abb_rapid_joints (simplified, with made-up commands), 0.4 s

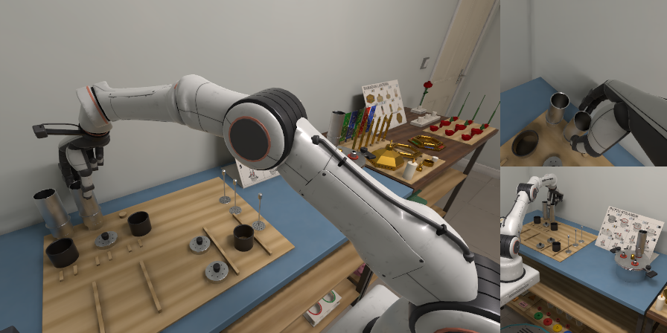R joints -25 52 48 -9 49 -2, 821 399 161, -5 18 -98, 96 26 0, 64, tips 21 24 177, 33 109 178, 9 109 178, -14 57 94, -30 55 84. Torso joints 527. Base. Camera 79 341 571, 70 -51 -50, -58 -82 2
MoveAbsJ [-24.5,51.7,48.0,-8.6,49.1,-2.2], v10, fine, tool0;
g_MoveTo 63.6;
Set_thumb [21.4,24.3,176.9];
Set_index [33.4,109.0,178.0];
Set_middle [9.2,109.5,178.1];
Set_ring [-13.7,56.7,93.6];
Set_little [-30.4,55.3,84.5];
Set_torso [527.2];
Set_base [0.0,0.0,0.0];

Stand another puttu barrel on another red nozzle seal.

MoveAbsJ [-24.5,51.6,48.3,-8.5,48.7,-2.0], v10, fine, tool0;
g_MoveTo 57.7;
Set_thumb [21.4,28.3,176.9];
Set_index [33.4,105.0,178.0];
Set_middle [9.2,105.5,178.1];
Set_ring [-13.7,56.7,93.5];
Set_little [-30.2,55.3,84.4];
